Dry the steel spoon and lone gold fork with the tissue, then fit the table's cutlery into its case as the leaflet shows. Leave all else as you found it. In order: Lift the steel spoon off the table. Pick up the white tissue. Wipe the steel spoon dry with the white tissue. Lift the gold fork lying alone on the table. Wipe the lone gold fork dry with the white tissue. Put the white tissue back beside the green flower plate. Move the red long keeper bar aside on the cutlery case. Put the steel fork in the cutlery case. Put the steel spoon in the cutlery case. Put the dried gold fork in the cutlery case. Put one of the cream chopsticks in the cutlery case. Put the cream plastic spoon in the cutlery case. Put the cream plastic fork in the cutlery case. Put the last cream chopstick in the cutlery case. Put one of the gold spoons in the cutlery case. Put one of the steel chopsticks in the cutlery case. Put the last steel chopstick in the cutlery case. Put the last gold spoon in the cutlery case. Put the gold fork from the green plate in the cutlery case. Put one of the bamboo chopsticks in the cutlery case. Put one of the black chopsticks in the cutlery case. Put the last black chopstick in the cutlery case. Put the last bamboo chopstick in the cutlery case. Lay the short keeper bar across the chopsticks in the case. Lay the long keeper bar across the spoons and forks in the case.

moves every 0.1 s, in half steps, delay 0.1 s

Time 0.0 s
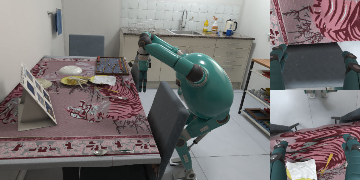C522 R523627676500600500503500400126t500425646i512574647m488574647e535581749 L518616556500600501498499600126t500575645i512426647m488426647e582586530

hold
R500496500e494508498 L500496500
R500484500e490512498 L500484500e496496499
R500470500e489508496 L502470501e494488498
R502458501e490498492 L502458501500500500500e494476500
R502448501e493490491 L500446500e493468502
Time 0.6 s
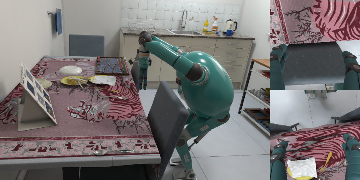C522 R523621676499600500503500400126t500425646i512574647m488574647e533582748 L518609556499600500498499600126t500575645i512426647m488426647e580583530

R500448500499500502500e495482491 L500448500e493466502
R500452500e498476493 L500452500e495466502
R500456500e500474494 L500456500500500500500e497466501
R500454500e499472491 L500456500e501460503
R500456500e501472492 L500456500e503458503
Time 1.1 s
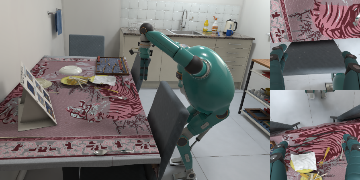C522 R523609676498600499503499400126t500425646i512574647m488574647e533578746 L518597556499600501498499600126t500575645i512426647m488426647e579575530

R500464500e502474494 L500462500e502462501
R500462500e502472494 L500460500e502462501
R500456500e503470493 L500456500e502456501
R500458500500502500500e505472493 L499458502e501458503
R500470500501502498500e504480495 L497470501e502466501
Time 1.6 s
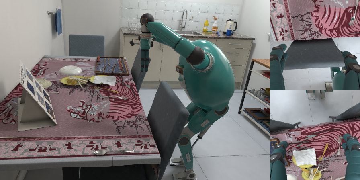C522 R523596676498600499503499400126t500425646i512574647m488574647e534569744 L518585556499600500498500600126t500575645i512426647m488426647e580561531

R497486501e501494496 Le502476501
R498500499501500498500e499508497 L498500499501500498500
hold
hold
hold
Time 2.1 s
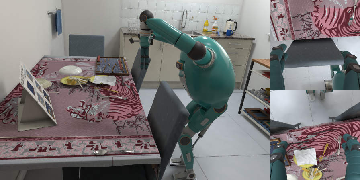C522 R523595676500600500502500400126t500425646i512574647m488574647e534568743 L518583556500600501498499600126t500575645i512426647m488426647e580557531

L500498500
R500498500
hold
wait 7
L501496498499482502500t500493500i500507500m500507500
L502494494500462504500t500488500i500512500m500512500
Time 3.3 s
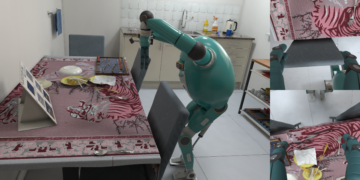C522 R523595676499600500502500400126t500425646i512574647m488574647e534568743 L518583556500600501497499600126t500575645i512426647m488426647e580558531

L504492491502440507500t500488500i500512500m500512500
L504492491503424510500t500490500i500511500m500511500
L504492489505416510500t500493500i500511500m500511500
L504494489507412509500t500495500i500511500m500511500
L504496489510412508500t500495500i500511500m500511500
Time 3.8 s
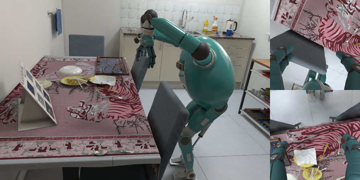C522 R523595676499600500502500400126t500425646i512574647m488574647e534568743 L519581553491600501432493573096t500558646i512446647m488446647e586557529

L505498487510414508500t500494499i500511498m500511498
L504498489510414508500t500493499i500511494m500511494
L504498489510412508500t500492499i500512489m500512489
L504500489513414510500t500491499i500513486m500513486
L504500489515414510500t500491496i500511489m500511489
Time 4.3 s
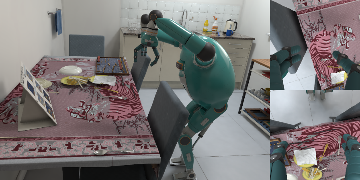C522 R523595676499600500502500400126t500425646i512574647m488574647e534568743 L520581550482598500402482500067t500548645i512465637m488465637e592557527

L504500489518414509500t500491493i500511494m500511494
L504502489520416510500t500490489i500510498m500510498
L505502487520416510500t500488487i500512499m500512499
L505504487520416510500t500490491i500506500m500506500
L504506489522416509500t500492495i500505500m500505500
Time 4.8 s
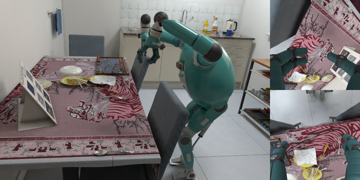C522 R523595676499600500502500400126t500425646i512574647m488574647e534568743 L520581547474597500428481434037t500533632i512479631m488479631e598557526

L504508489524418510500t500494499i500504500m500504500
L504508491522426509500t500494500
L503508493520438508500t500492500
L502506494515456506500
L501504496509472504500t500495500
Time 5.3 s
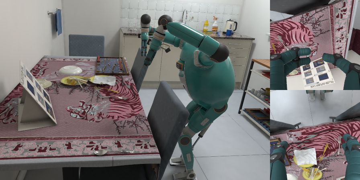C522 R523595676499600500502500400126t500425646i512574647m488574647e534568743 L521583544466594499489495401021t500522630i512484631m488484631e607557525

Lt500496500
Lt500500499i500501499m500501499
L500500500500500500500t500497498i500504498m500504498
Lt500499499i500501499m500501499
Lt500496499i500503499m500503499
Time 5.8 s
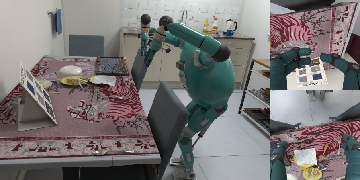C522 R523595676499600500502500400126t500425646i512574647m488574647e534568743 L521583544465594499494497400015t500518628i512486629m488486629e608557525

R498500499 Lt500499501i500498501m500498501
R494502498497500503500
R490504494493500506500
R483506489492502510500
R476508484490502513500e502498505
R471510480489502517500e505494510
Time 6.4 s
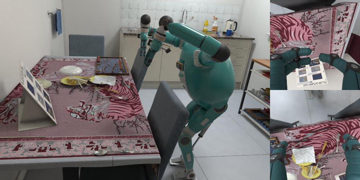C522 R521595674495600496502496400126t500425646i512574647m488574647e534569744 L521583544465594499494497400016t500517629i512484630m488484630e608557525

R464508477486502520500e504502512
R458506475482500523500e504504512
R453502471480498529500e506502517
R450498469480496533500e506502517
R448494469479494537500e507504520
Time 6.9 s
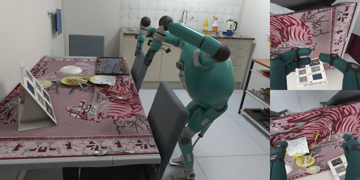C522 R509597667473594481504481402126t500425646i512574647m488574647e535569748 L521583544465594499494497400016t500517629i512484630m488484630e608557525

R444488467476492540500e508506523
R445480465477488542500e508506523
R450472463478484545500e508506523
R457464462478480549500e511502526
R468458462479474554500e512506529
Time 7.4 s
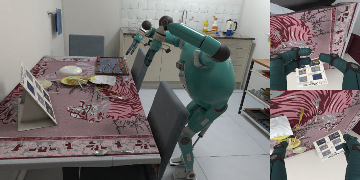C522 R494591657444572458525467409126t500425646i512574647m488574647e537570753 L521584544466594499494497400016t500517629i512484630m488484630e608557525

R481450460480468557500e514504529
R496450460482464555500e513508527
R514446458485462559500e514506529
R530450462486460557500e515506527
R540448469487458555500e517504528
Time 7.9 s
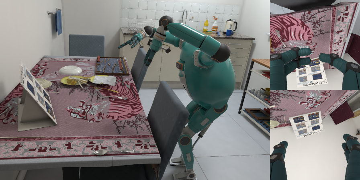C522 R493577645435531430567478429126t500425646i512574647m488574647e541571760 L521583544465594499494497400016t500517629i512484630m488484630e608557525

R548454476488456553500e518508531
R559460480490454552500e519506529
R570474485494452547500e518506526
R580484488498450544500e516502524
R585502497505448541500
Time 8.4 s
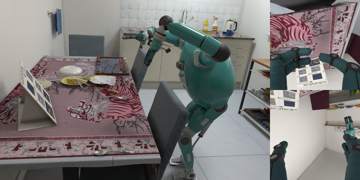C522 R507567639460501408591508460126t500425646i512574647m488574647e545572766 L521583544465594499494497400016t500517629i512484630m488484630e608556525

R587518504512448535500
R582526509519450529500e512490513 Le498500499
R574530514524452522500e509486506
R559534519531456514500e506474500
R545540527539462511500e505472498
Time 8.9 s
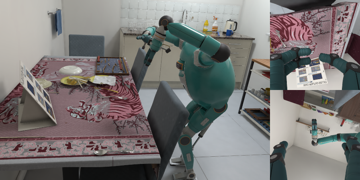C522 R530572641504508400593537507126t500425646i512574647m488574647e548570770 L521583544465594499494497400016t500517629i512484630m488484630e607557525

R535548537546468509500e505470498
R520556549551476507500e506474500
R505556558554482506500e505474498
R493556568555490507500e506474496
R481552574557496508500e507474498
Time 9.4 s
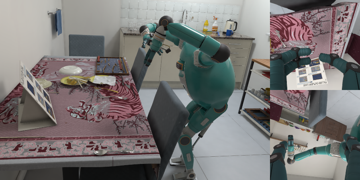C522 R538587654528552419583530548126t500425646i512574647m488574647e550562770 L521583544465594499494497400016t500517629i512484630m488484630e607557525

R475548580557502508500e506476496
R468538580555508509500e507478498
R465530583552512510500e505484498
R463518582550516509500e505482498
R464510580548518510500e505482498
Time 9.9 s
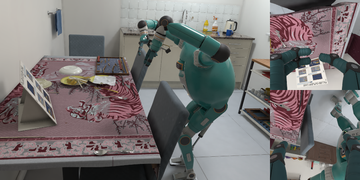C522 R530599677518586453584511553126t500425646i512574647m488574647e553557770 L521583544465594499494497400016t500517629i512484630m488484630e607557525

R465506577544518509500e503486497
R468500571538518508500
R472496564533518509500
R477492558529518507500
R481492548526516506500
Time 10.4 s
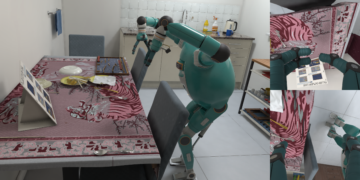C522 R521599697506599484592501539126t500425646i512574647m488574647e554553770 L521583544465594499494497400016t500517629i512484630m488484630e607557525

R485492539521514506500
R488492532517510507500e500500500
R493492523511508504500
R497496514
R498500506504502501500
